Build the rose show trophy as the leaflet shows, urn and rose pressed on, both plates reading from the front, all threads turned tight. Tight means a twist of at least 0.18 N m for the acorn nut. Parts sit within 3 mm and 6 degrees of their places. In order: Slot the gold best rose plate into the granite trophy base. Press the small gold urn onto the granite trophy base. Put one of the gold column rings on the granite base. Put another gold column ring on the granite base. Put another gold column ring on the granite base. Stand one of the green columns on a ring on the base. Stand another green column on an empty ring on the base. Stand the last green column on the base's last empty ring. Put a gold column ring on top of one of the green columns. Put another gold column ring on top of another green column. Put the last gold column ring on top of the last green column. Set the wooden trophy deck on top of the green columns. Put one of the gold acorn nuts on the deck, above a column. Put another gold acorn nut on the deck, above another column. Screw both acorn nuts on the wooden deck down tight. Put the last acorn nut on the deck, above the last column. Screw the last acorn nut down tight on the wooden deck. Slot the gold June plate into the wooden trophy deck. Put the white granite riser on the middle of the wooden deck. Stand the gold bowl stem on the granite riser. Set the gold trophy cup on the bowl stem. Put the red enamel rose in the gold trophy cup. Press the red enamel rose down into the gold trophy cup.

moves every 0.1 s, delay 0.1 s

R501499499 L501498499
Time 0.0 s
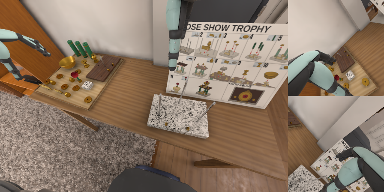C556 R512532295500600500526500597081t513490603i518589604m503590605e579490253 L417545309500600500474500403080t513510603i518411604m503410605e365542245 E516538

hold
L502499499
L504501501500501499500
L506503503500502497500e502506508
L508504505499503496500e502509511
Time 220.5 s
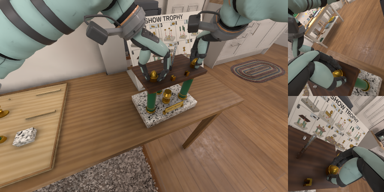C548 R540547324500600499518501598018t511524604i519555605m505554605e601517265 L506547308499600500400499503016t516475604i520446605m504446604e422529282 E500521

Rt504512497i500496499m500496499 Lt497486495i499506498m501505498
R499498500500500500500t504511497 L500498500500501500500t496487496i499505498m500504499
Rm500497499 L500498500t496487496m500503499
Lm500504498
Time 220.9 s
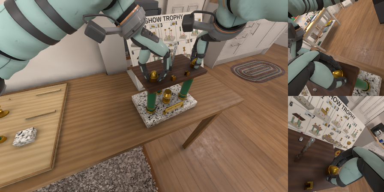C548 R540547325500600500522500597019t511523604i520555605m505554605e600515266 L506547308500600500400500506017t515476604i520446605m505445604e423530282 E500521

R499499499 L499499499t497485495m500505498
hold
Lt498483495i499507498m500507498
hold
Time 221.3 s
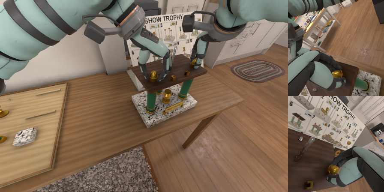C548 R540547324500600500522500597019t512523604i520555605m505554605e600515266 L506547307500600500400500506017t514476604i520446604m505445604e422530282 E500521

hold
hold
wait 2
R499499499500499500500t504510498 L500499499500499500500t499484495
R499498500500491500500t502505499i500498499m500498499 L500499500500493500500t499492498i499503499m500504499
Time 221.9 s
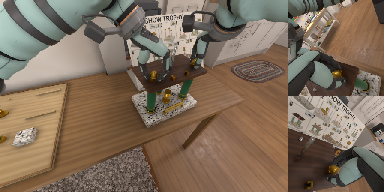C548 R540547324500600500522500597019t512523604i520555605m505554605e600515266 L506547307500600500400500506017t514476604i520447604m506445605e422530282 E500521

R498498500500481500500t499500500i499500500m500501500 L501498501500485500500t501500500i500499500m500499500
R499498500500468500500t500499500i500501500 L501498501500473500500t500501500
R499498500499456500500t499499500i500502500m500502500 L500498500500464500500t500501500i500498500m500498500
R500498499500451500500t500499500i500502500 L500498499500460500500m500498500
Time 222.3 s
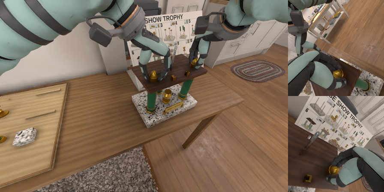C548 R539546324500600499493501600021t512522605i520556605m505555605e604520264 L506547308500600500402500482020t514478605i520445605m506444605e420527280 E500521

R500498499500450500500m500501500 L500498499500459500500
R501499499500450500500 L500498498500460500500
R500499499500450501500t500500499 L499498498500460500500t501499499
R499499499500450501500m500501500 L500498499500460500500t501498499
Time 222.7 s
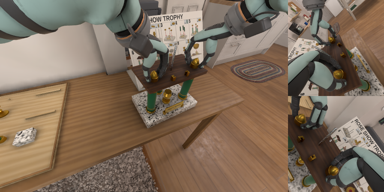C548 R540546324501600500426501568024t512520605i520557605m505557605e608529265 L506547308499600500430499428023t513479605i520444604m506442605e419515276 E500521

R499499499500454500500m500501500 L500498499501462500500t501499500m500501500
R499499499500472500500m500501500 L499498499501476500500
R499498499500490500500t500500501
hold
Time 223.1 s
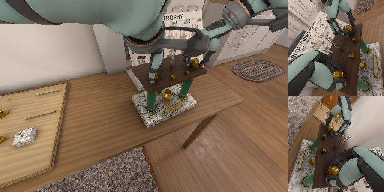C548 R539546324500600500401500512025t512520604i520558605m505558605e601534271 L506546308500600500475500403023t513480604i520444604m506443605e426503272 E500521

hold
R500499499500509499500t501503500i500499500m500497500 L500499498500507500500t500499500i500500501m500502501
R500499499500520499500t501505499m500498499 L500499498500516500500t500495499m500501500
R499499499500533500500t502516496i500494499m500493498 L499499499500526500500t501484496i499505499m499506498
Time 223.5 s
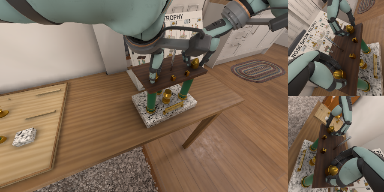C548 R540546324500600500401500516025t512520605i520557605m505557605e602534271 L506546308500600500471500404023t513479605i520444605m506443605e425504272 E500521

R499498499500544500500t501500500i500497500m500498500 L499499499500536500500t501480493i499508497m499508496
R499498498500549500500t502511497i500496499m500496499 L498498499500540499500t501480493i499508497m499509496
R499498499501550500500t503522492i499491497m500490496 L498498500500540499500t500480493m500509496
R499498499501550500500t504529488i498487496m499486494 L499498501500540500500t499480493i499507498m500510496
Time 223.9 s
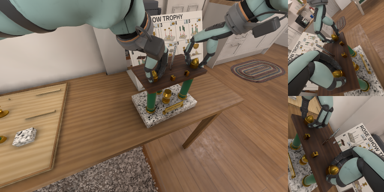C548 R540547324501600499429501570020t512523604i520555605m505556605e608529265 L506547307499600500429500430016t515475604i520447604m505445604e418516276 E500521

R499498499500550501500t503527489i498489496m499488494 L499498501500540500500t498478491i498508497m500511495
R499498500500550501500t503526490m500487495 L499498501499541499500m500510496
R500497500501547500500t503523491i498490497m500489495 L500498501499538499500t497480492i499507498m500509496
R500497500501529499500t503521492i498491497m500490496 L500498501500523499500t496482493i499506498m500508497
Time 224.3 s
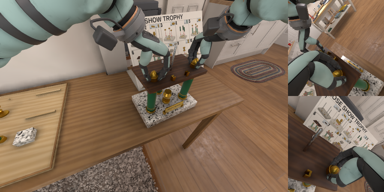C548 R540547325499600499498501600017t512525604i520554604m505554604e604519265 L506547308500600500401500484015t516474604i519447604m505445604e419527281 E500521

Rt503519494i499493498m500492497 L501498500500508500500t496483494
Rt503516495i499495498m501493497 L501498500t495485494i499506498m500508497
Rt503515496i499495499m500494498 Lt495485495m500507497
Rt503513496i499496499m500495498 L500499499t494486495i499505499
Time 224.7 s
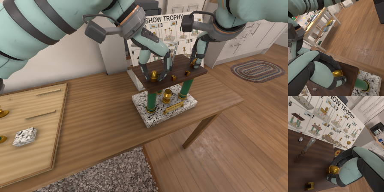C548 R540547325500600500524500597018t512524604i520554605m505554605e600515266 L506547308500600500400500505016t516475604i520446604m505445604e423530282 E500521

hold
hold
Rm500494498
Rt502511497i499496499m500495498 Lt496488496i500504499m500506498
